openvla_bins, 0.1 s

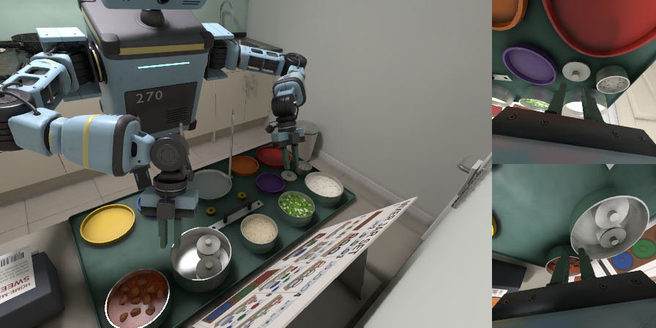R -170 175 553, -8 96 25, 100 7 4, 18. L 163 1 880, 16 97 18, 88 -22 42, 30. Base. Camera 572, 9 -80 -59

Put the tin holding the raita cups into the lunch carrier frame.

127 135 133 128 128 128 43 128 128 128 128 128 128 69 128 128 128
